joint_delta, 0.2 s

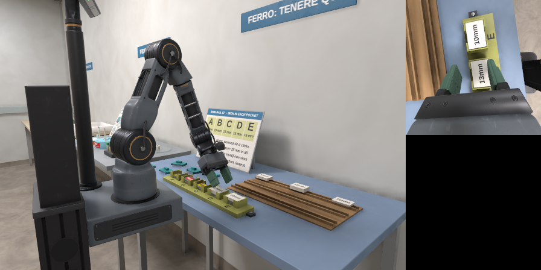R joints -9 17 141 -64 45 -31, 355 -73 67, 7 -63 -77, -99 -11 0, 54. Torso joints 524. Base. Camera -182 -823 395, 52 84 -17, 85 -53 -2

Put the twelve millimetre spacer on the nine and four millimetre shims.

R499541411541523442500 B500500500
